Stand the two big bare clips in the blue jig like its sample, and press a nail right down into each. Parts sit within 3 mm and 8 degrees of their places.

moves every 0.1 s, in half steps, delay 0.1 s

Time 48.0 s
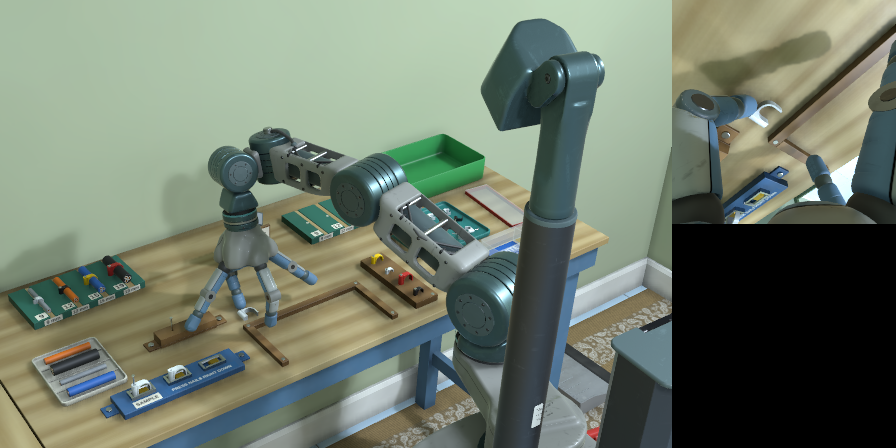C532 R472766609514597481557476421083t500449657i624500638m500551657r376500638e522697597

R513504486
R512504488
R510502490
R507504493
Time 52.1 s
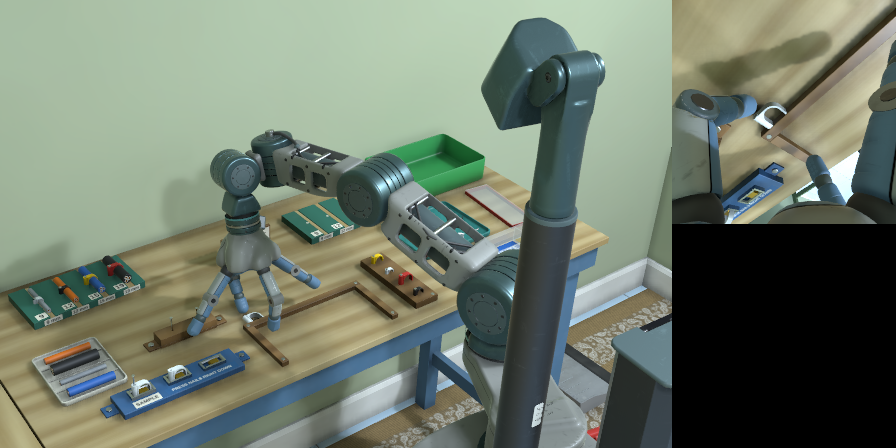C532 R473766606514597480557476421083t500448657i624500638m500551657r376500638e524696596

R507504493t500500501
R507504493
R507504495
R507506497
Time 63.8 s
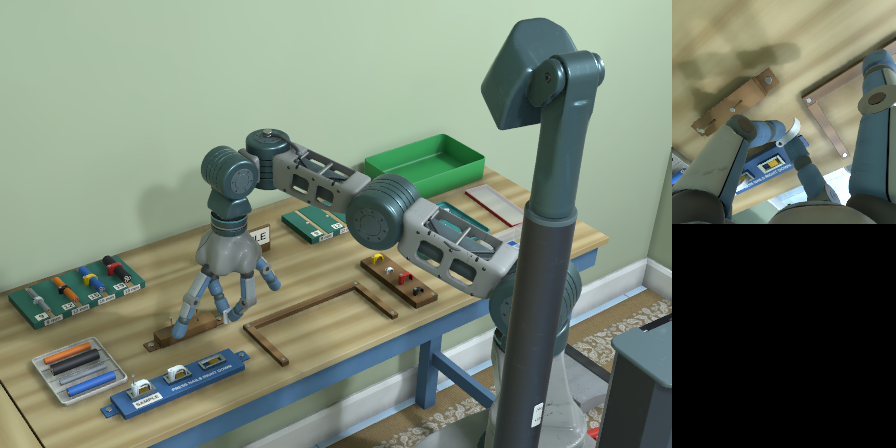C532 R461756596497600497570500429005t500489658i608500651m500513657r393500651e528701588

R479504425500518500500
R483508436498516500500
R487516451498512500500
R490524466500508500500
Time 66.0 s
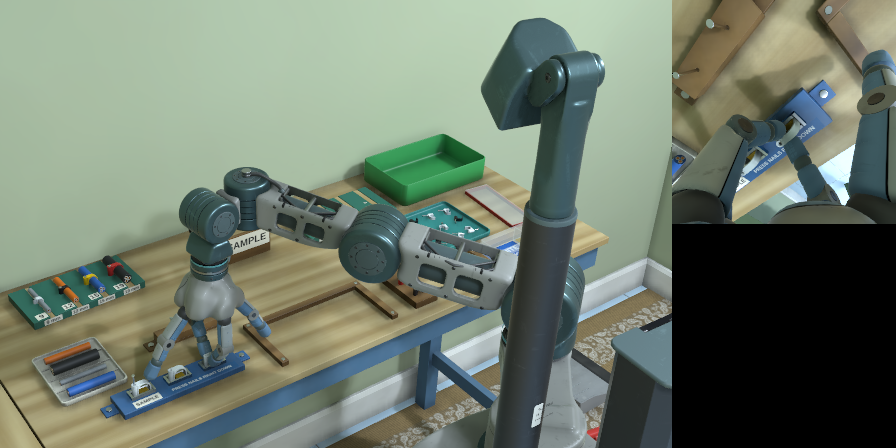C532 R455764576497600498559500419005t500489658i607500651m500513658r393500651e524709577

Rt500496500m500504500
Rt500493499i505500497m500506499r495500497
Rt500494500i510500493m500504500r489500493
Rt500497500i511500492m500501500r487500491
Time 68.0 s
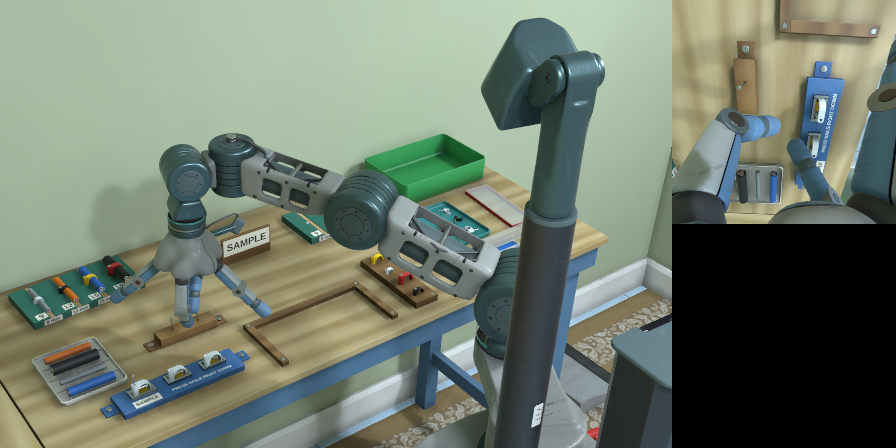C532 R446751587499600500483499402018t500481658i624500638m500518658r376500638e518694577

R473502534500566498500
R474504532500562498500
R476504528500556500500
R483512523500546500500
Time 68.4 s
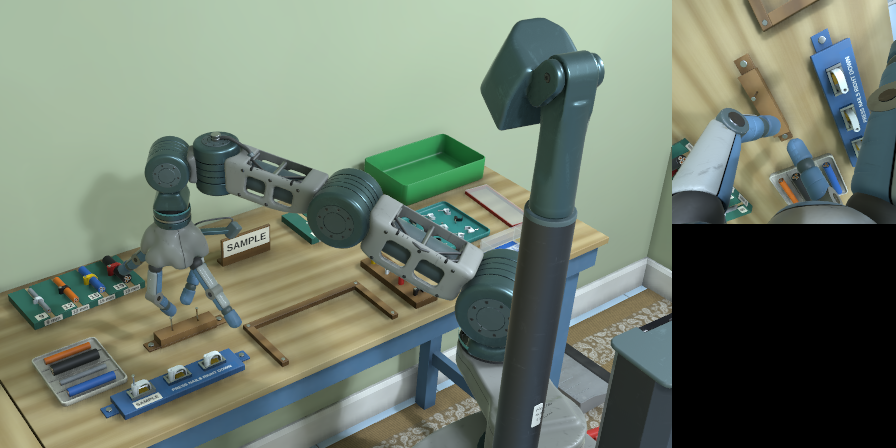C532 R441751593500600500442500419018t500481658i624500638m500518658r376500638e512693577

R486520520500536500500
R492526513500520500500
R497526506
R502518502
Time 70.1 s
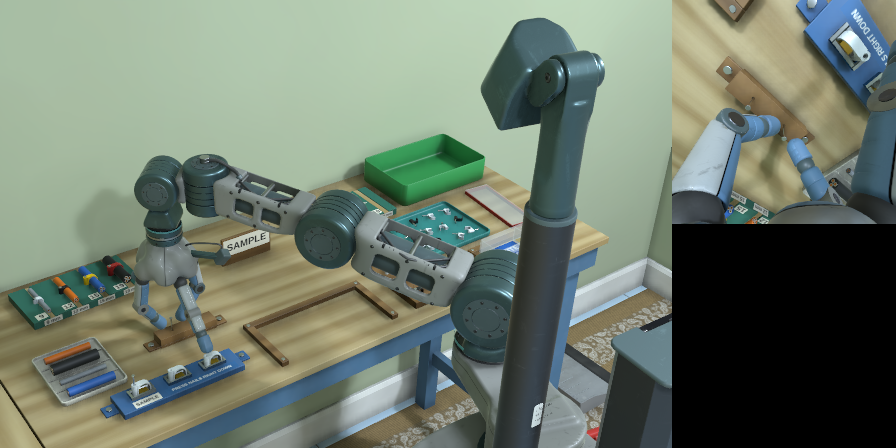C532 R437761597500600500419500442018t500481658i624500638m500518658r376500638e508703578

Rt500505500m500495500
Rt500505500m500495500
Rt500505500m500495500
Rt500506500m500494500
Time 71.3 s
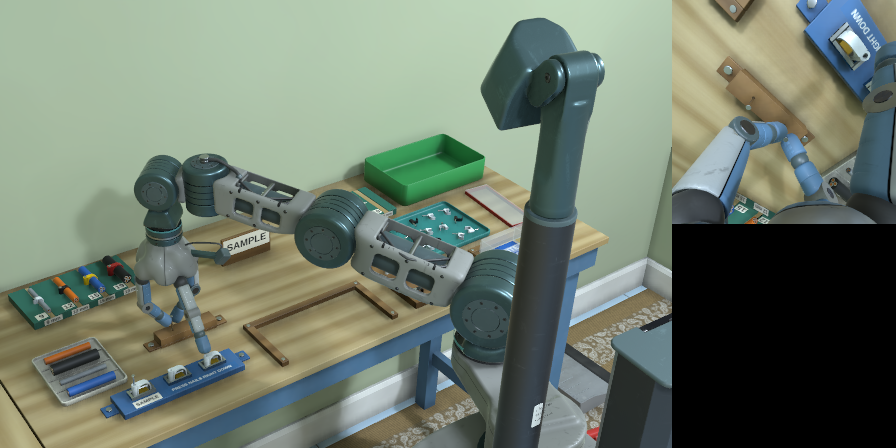C532 R437761597500600500419501442000t500492657i615500646m500509657r385500645e508703578

R504440476i493500505r507500505
R507440452i493500505r507500505
R511462427i495500503r507500504
R514488413i498500501r504500502
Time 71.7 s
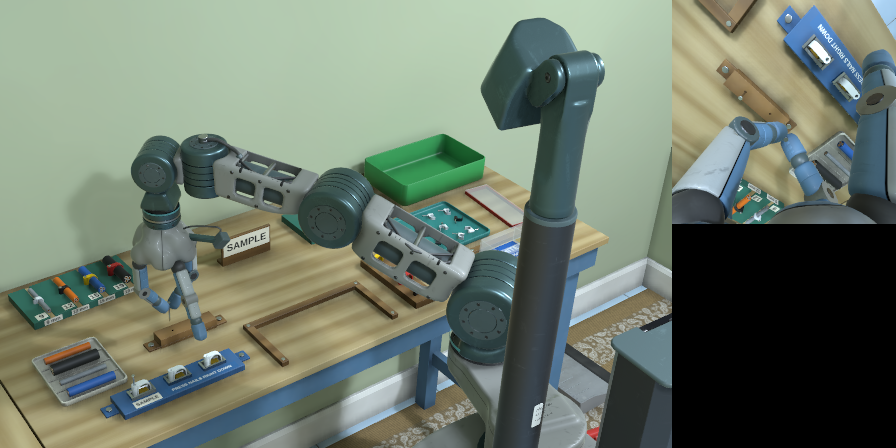C532 R437748589500600501419500442000t500492657i607500651m500509657r393500651e509691574

R514502413e498488445
R511506419496500499500i499500500r502500501e495480448
R510510435
R508522457i497500501
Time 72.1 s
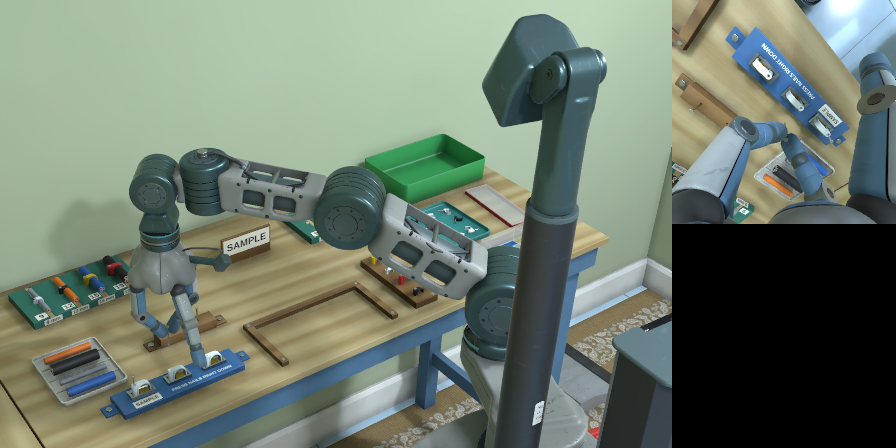C532 R439748572500600500419500442000t500492657i605500652m500509657r397500653e513686565

R506524477
R503528492
R501520504
R502508502
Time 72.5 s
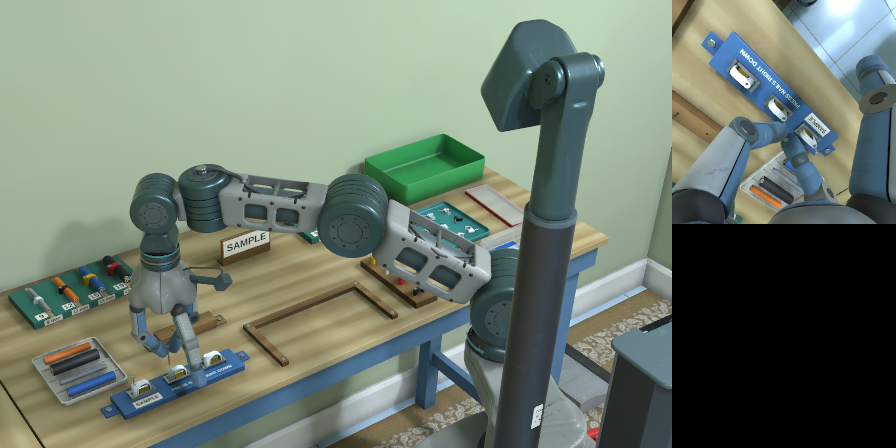C532 R440753566501600499419500442000t500492657i602500653m500509657r398500654e515688563

hold
hold
R502506502500500500500
R504508503502500500500e484508479
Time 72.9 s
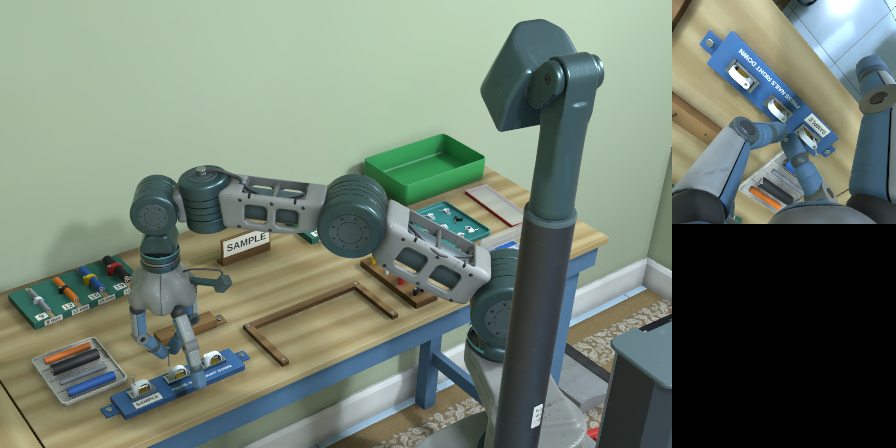C532 R440753566501600499419500442000t500492657i602500653m500509657r398500654e515688563

R502510502e486504479
R502512502e483502483
R501516504
R502514502
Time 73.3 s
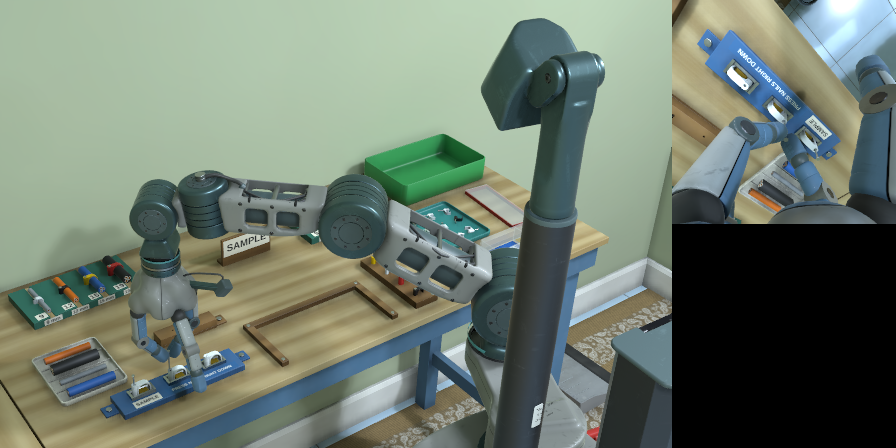C532 R440755565500600500419500442000t500492657i602500653m500509657r398500654e515687562

R502508502
R504506503
hold
hold
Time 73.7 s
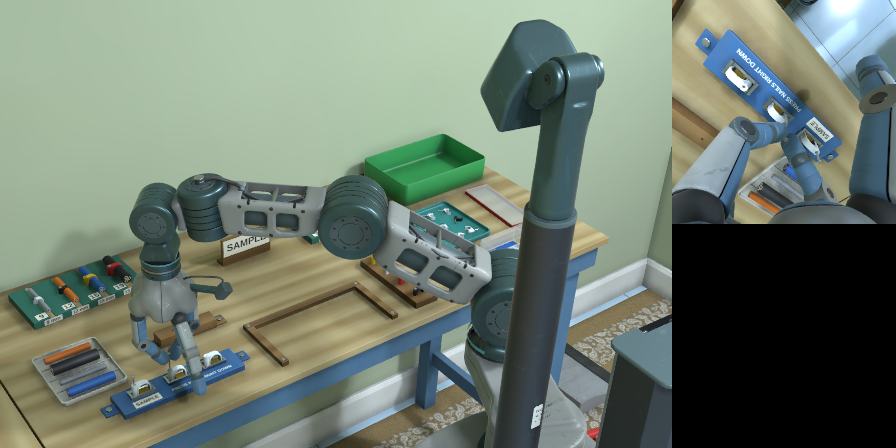C532 R440756566500600500419500442000t500492657i602500653m500509657r398500654e515688562

Rt500503498m500495497
Rt500501499m500498499
Rt500499500m500501500
Rt500497500m500503500
Rt500495500m500505500
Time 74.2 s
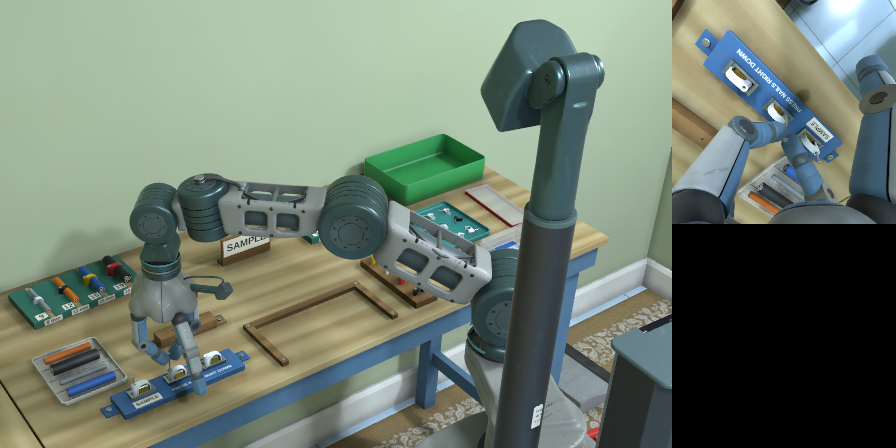C532 R440756566500600500419500442000t500491657i602500653m500509657r398500654e515688562

Rt500492500i510500494m500508500r489500494
Rt500494500i516500490m500506500r485500491
Rt500497500i516500489m500503500r486500490
R502500502i512500491r488500490
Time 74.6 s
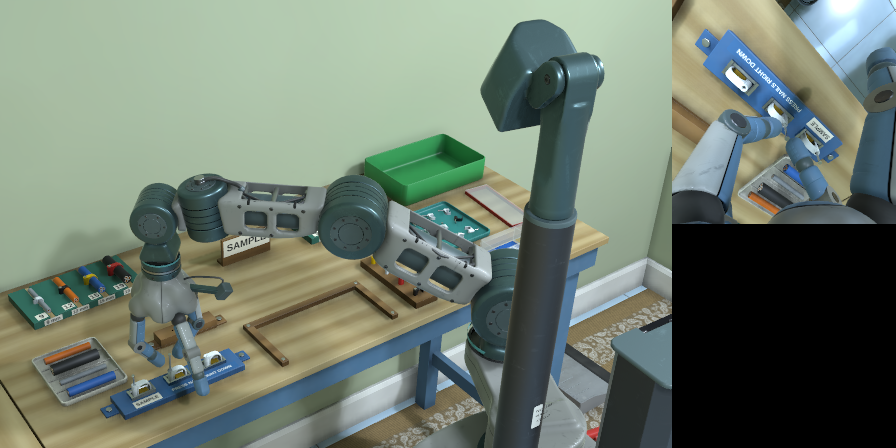C532 R440756566500600500419500442015t500483657i613500647m500517657r387500647e515688562

R501490504i508500494r494500495
R501478504i505500496r494500495
R502478509
R504484511i501500499
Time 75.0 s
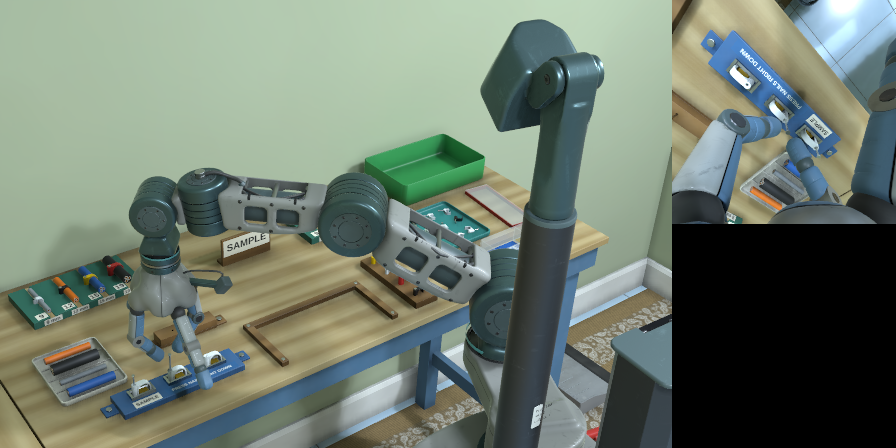C532 R440753566500600500419500442015t500483657i623500639m500517657r378500640e515687562

hold
R503500505r499500499
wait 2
Rt500504500m500495500
hold
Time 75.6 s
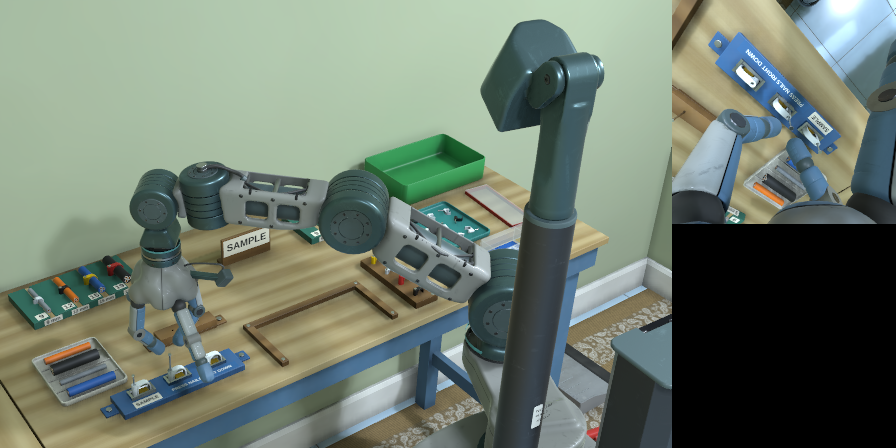C532 R441751567500600500419500442015t500483657i624500638m500517657r376500638e515686562

Rt500505500m500495500
Rt500505500m500495500
Rt500505500m500495500
Rt500505500m500495500
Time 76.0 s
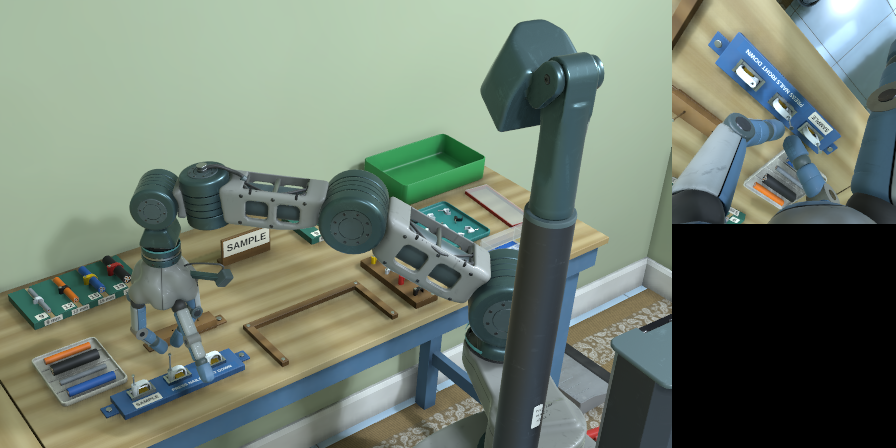C532 R441751567500600500419500442004t500489657i624500638m500511658r376500638e515686562

Rt500501499m500498499
R503508494t500507496i499500501m500489494r501500501
R504512489t500515491i496500504m500477485r504500504
R504514491t500517490i493500506m500475483r507500506
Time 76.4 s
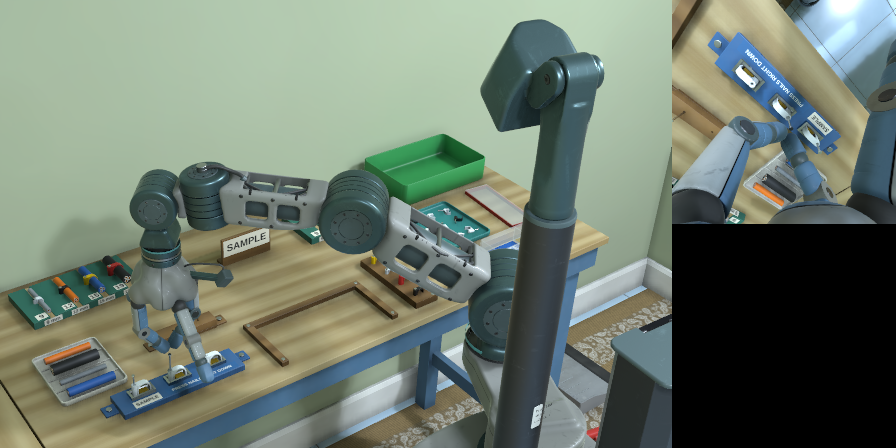C532 R441752566500600500419500442000t500492657i624500638m500508657r376500638e515686562

R502516498t500509495i493500506m500485491r507500506
R503516505t500502499i493500505m500495497r507500505
R503518505t500502499i493500505m500494497r507500505
R503520505i496500503r504500503
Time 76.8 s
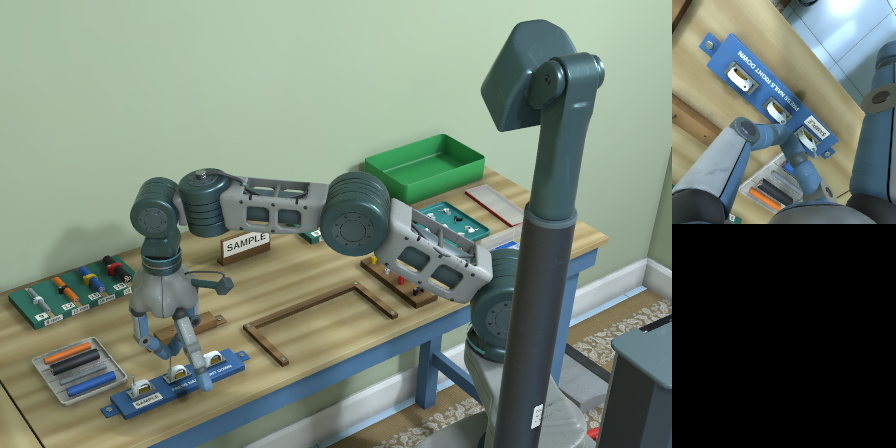C532 R441754565500600500419500442000t500494656i616500645m500506656r384500645e515686561

R503524505t500503499i497500502r503500502
R501518504t500505498i500500499m500492496r500500499
R501514504i501500499m500491495r499500499
R503514505t500507497m500489494
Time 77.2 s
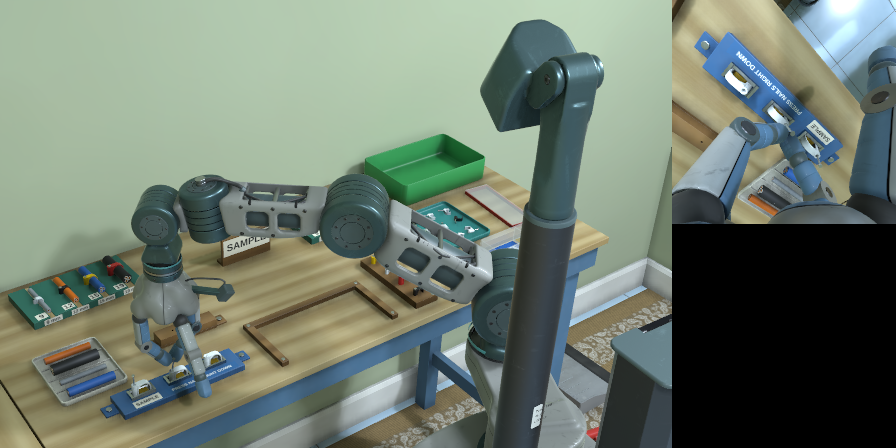C532 R441757566500600500419500442000t500493657i611500648m500507657r389500648e515687562

R504514503t500508496m500488493
Rt500509495m500486492
Rt500506496i493500504m500490494r507500504
Rt500501499i493500505m500496498r507500505
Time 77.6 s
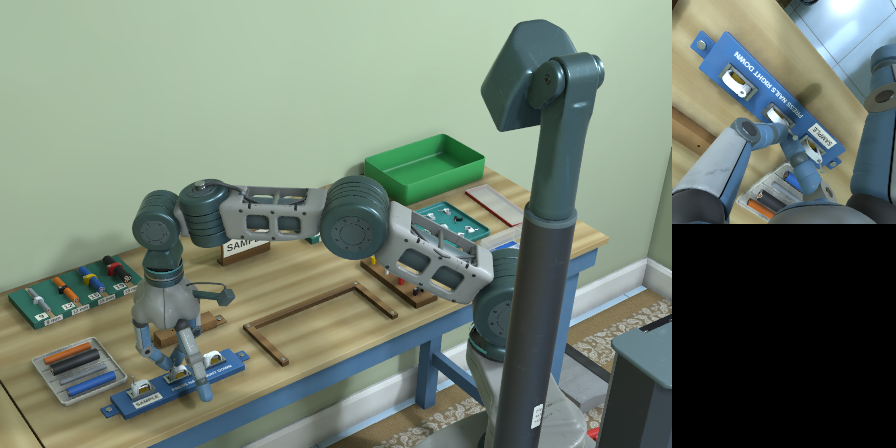C532 R441759566500600500419500442000t500493657i613500647m500507657r387500647e515688562

Ri495500503m500499498r505500503
Rt500499499i500500501r500500501
Rt500497500i505500497m500502499r495500497
Rt500491500i512500492m500509500r488500492
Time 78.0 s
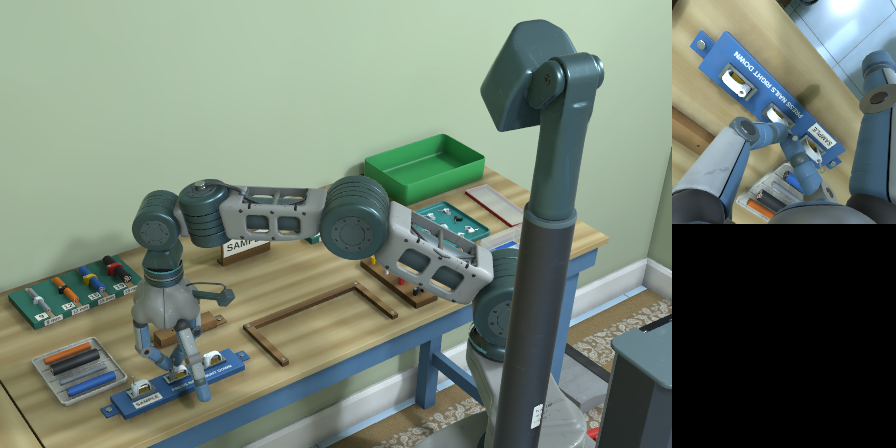C532 R441759566500600500419500442000t500492657i608500651m500507657r392500651e515688562

Rt500488501m500513501
hold
Rt500496501i506500495m500506501r494500495
Ri505500495r495500495
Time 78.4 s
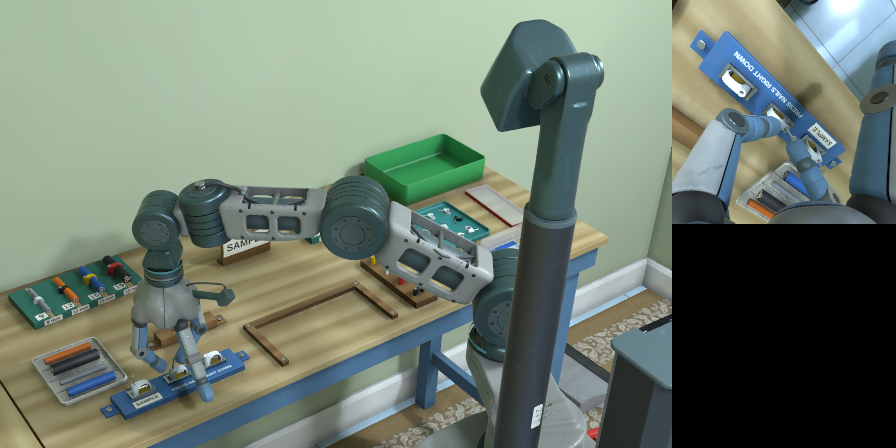C532 R441759566500600500419500442019t500481657i618500643m500518657r382500643e515688562

R504500501i505500496r495500496
R507496497m500499500
R507494493t500501500
R507494493
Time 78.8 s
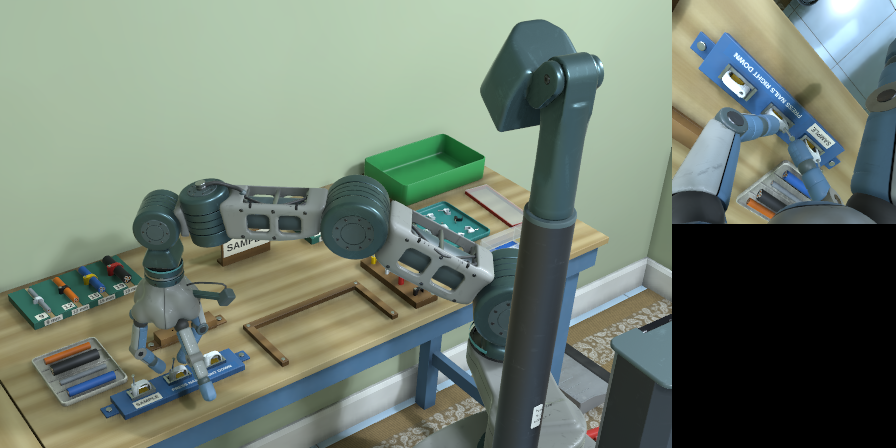C532 R441759565500600500419500442021t500480658i623500639m500520657r377500639e516687561

R507494495m500499500
R507494495
hold
hold
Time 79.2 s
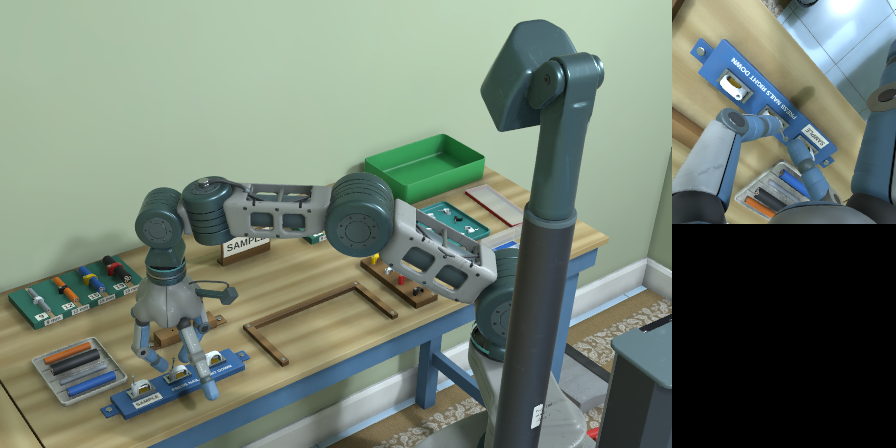C532 R443757563500600500419500442019t500481658i624500638m500519657r376500638e517686561

hold
hold
Rt500506500m500495500
hold
Rt500506499m500495500
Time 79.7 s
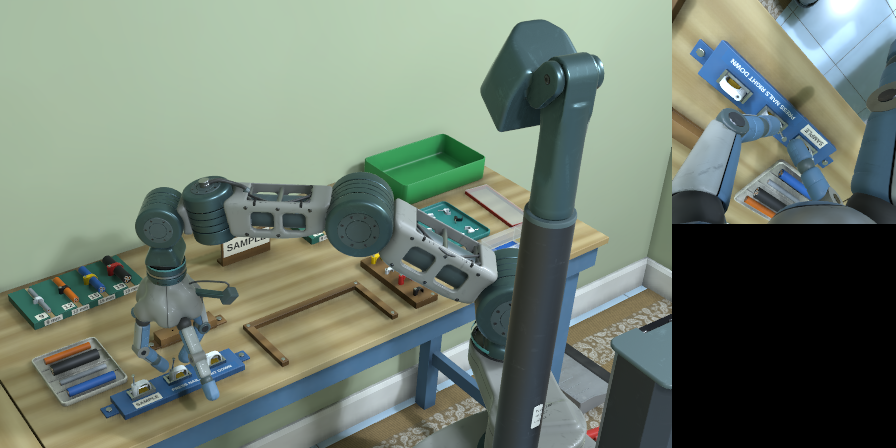C532 R443757563500600500419500442016t500482658i624500638m500518657r376500638e517686561

Rt500506499m500495500
Rt500505500m500495500
Rt500505500m500495500
Rt500504500m500495500
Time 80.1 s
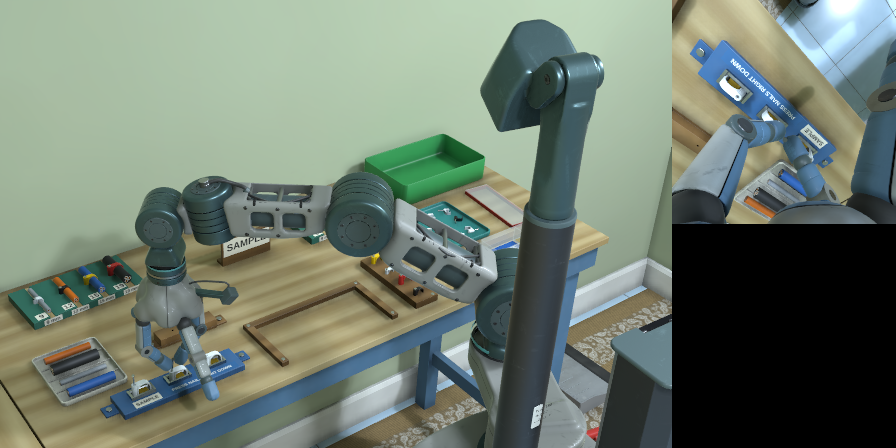C532 R443757563500600500419500442003t500490657i624500638m500512658r376500638e517686561

Rt500502498m500496497
Rt500504497i496500503m500492495r504500503
Ri493500506r507500506
Rt500506497m500492496
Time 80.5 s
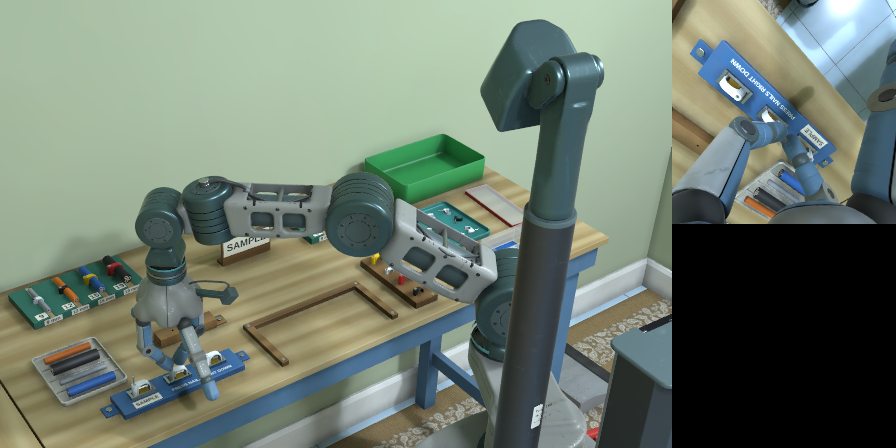C532 R443757563500600500419500442000t500492657i623500639m500510657r377500639e517686561

Ri493500505r507500505
R501504508i493500505r507500505
R497504514t500504498i493500505m500493497r507500505
R495504515t500503499i493500505m500495498r507500505
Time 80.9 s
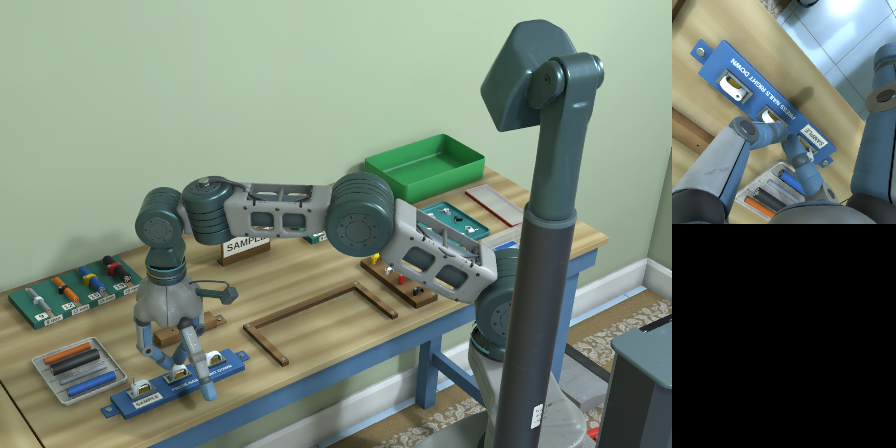C532 R443757564500600500419500442000t500492657i614500646m500510657r386500646e517686561

R495504513i496500503r504500503
Ri499500500r501500500
Ri502500499r498500499
R502504502
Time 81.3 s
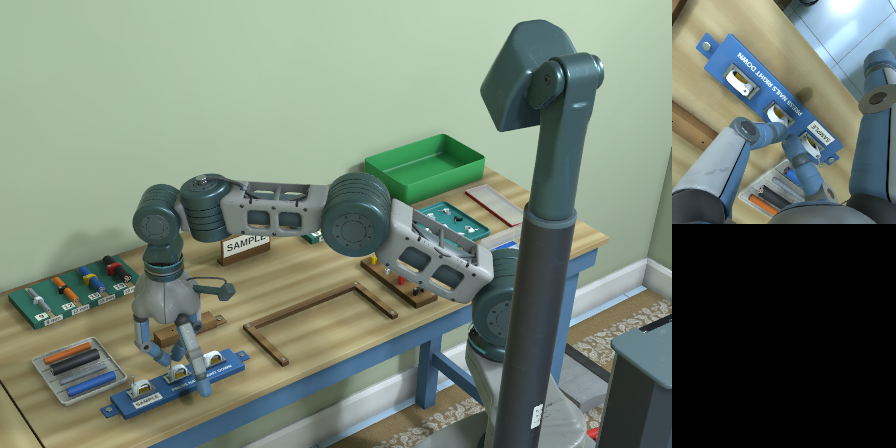C532 R441757566500600500419500442000t500492657i609500650m500510658r391500650e516687562

hold
Rt500502499m500496498
Rt500501500m500499500
Rt500499500i499500500m500501500r501500500
Rt500497500m500503500
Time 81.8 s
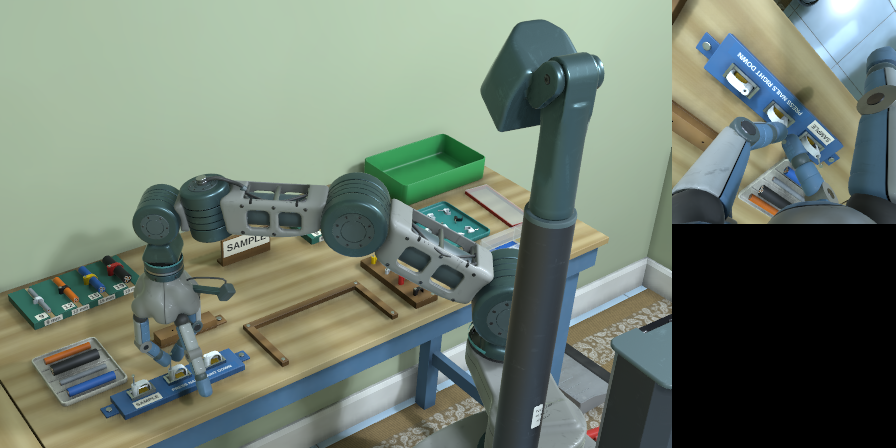C532 R441757566500600500419500442000t500492658i611500649m500510658r389500649e516687562

Rt500495500m500505500
Rt500492500i507500495m500507500r493500495
Ri510500493m500505500r490500493
Ri510500492r490500492
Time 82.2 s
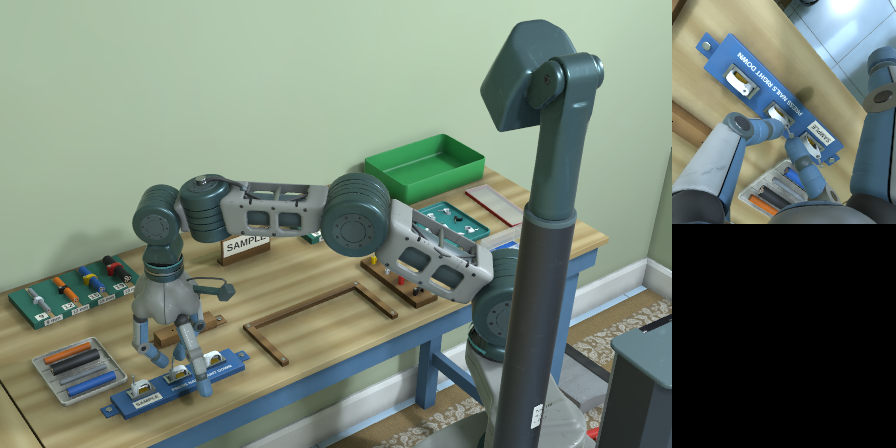C532 R441757566500600500419500442012t500485658i613500647m500516658r387500647e516687562

R502500502t500499500i508500493r492500493
R501488504
R499476506i503500497r496500497e482506488
R499476508i502500499m500499500e477508490
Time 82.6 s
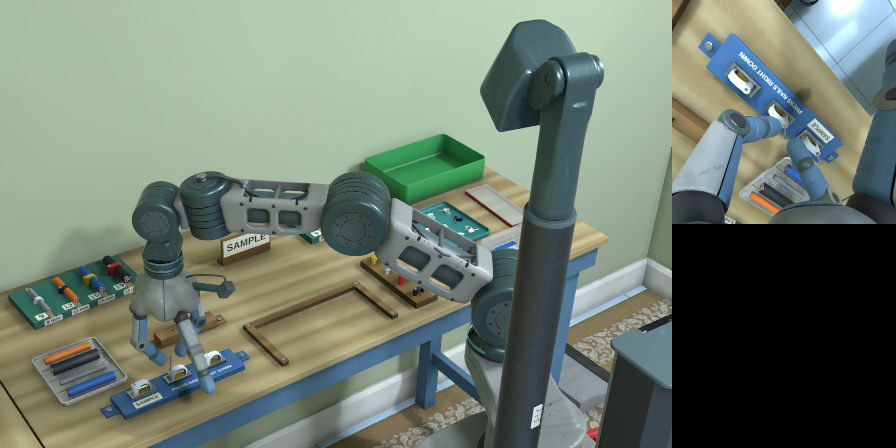C532 R441755566500600500419500442016t500483658i622500639m500518658r378500639e516686562

R498484510
R499492508
hold
hold
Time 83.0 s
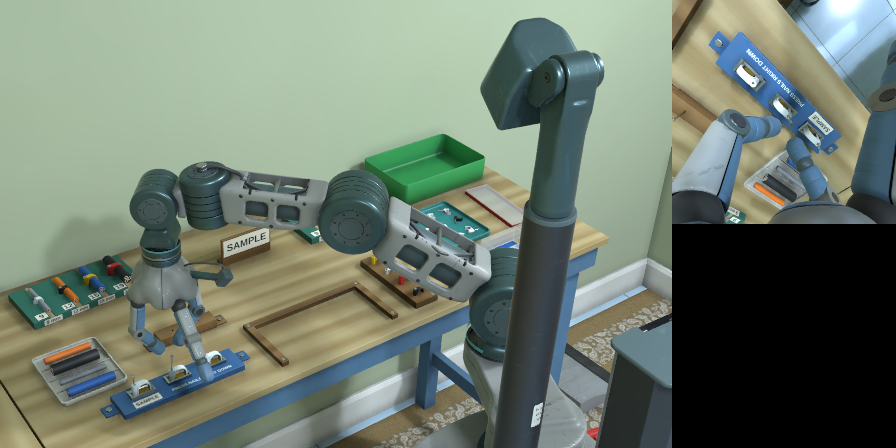C532 R440751567500600500419500442015t500483658i624500638m500517658r376500638e515686562

hold
hold
hold
hold
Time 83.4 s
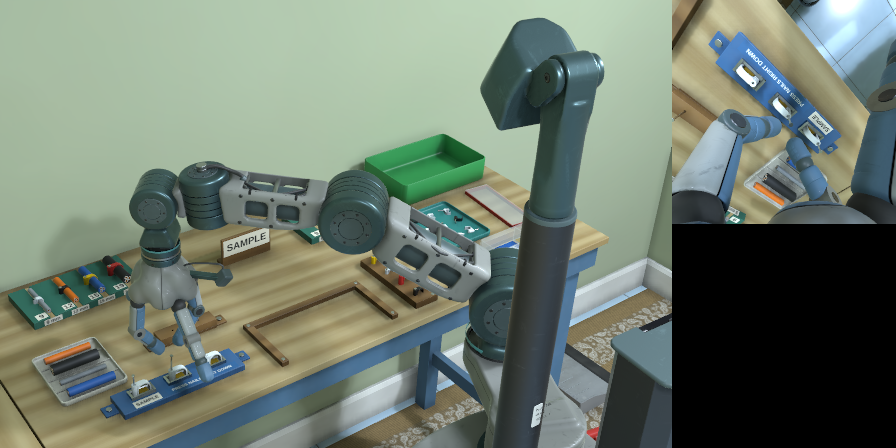C532 R440751567500600500419500442015t500483658i624500638m500517658r376500638e515686562

hold
hold
hold
hold
R502502500500484502500t500505500m500494500
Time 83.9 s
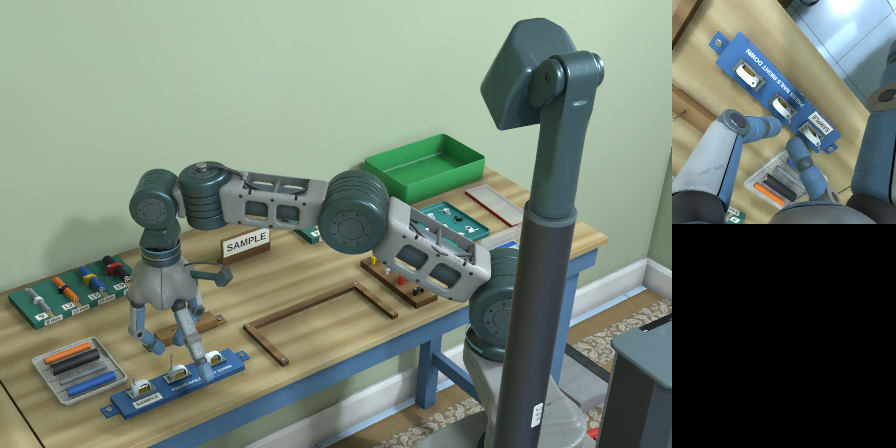C532 R440751567500600500419500442015t500483658i624500638m500517658r376500638e515686562

R502502500500466502500
R502502498500450500500t500505500m500494500
R500504498500440500500t500506500m500494500
R501504496500434500500t500505500m500494500e475512483
